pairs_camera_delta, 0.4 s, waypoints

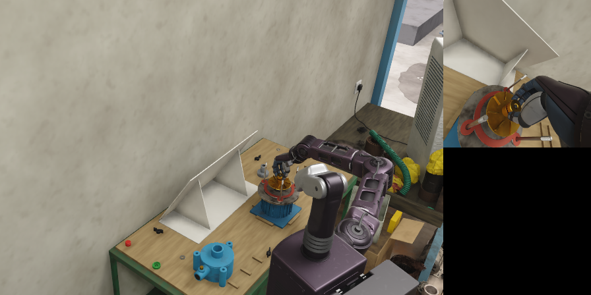R 220 105 1793, -4 84 54, -60 -45 66, 18, tips 10 25 104, 19 56 105, 3 55 105, -11 51 103, -23 53 91. Base. Camera 1238, 5 -84 -54

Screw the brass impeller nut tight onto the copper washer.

position x=-2 y=-1 z=+1 rotation rx=-0.8 ry=+21.7 rz=+14.2 grip=-15 thumb thumb_x=+8 thumb_y=+27 thumb_z=-11 index index_x=-2 index_y=-13 index_z=-4 middle middle_x=+0 middle_y=-8 middle_z=-3 ring ring_x=+0 ring_y=+0 ring_z=+0 little little_x=+0 little_y=+0 little_z=+0 | base forward=+0 left=+0 turn_left=+0.0
